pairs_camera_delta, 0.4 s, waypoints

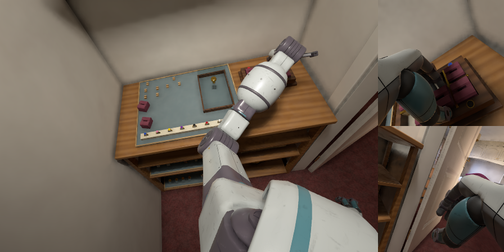R 629 343 828, 32 -5 95, 47 -86 -20, 30, tips 21 33 154, 30 83 155, 6 83 154. L 427 -265 965, 19 50 84, 7 85 -52, 43, tips 22 -25 153, 30 -88 155, 6 -89 155. Base. Camera 1604, -18 -52 -83

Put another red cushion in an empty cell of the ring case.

R: position x=+1 y=-1 z=-1 thumb thumb_x=+1 thumb_y=+0 thumb_z=-1 index index_x=+0 index_y=-1 index_z=+0 middle middle_x=+0 middle_y=+0 middle_z=+0 | L: position x=+0 y=+1 z=+2 rotation rx=-0.2 ry=-0.1 rz=+0.4 grip=+4 thumb thumb_x=+0 thumb_y=+2 thumb_z=+0 index index_x=+0 index_y=-2 index_z=+0 middle middle_x=+0 middle_y=-2 middle_z=+0 | base forward=+0 left=+0 turn_left=+0.0
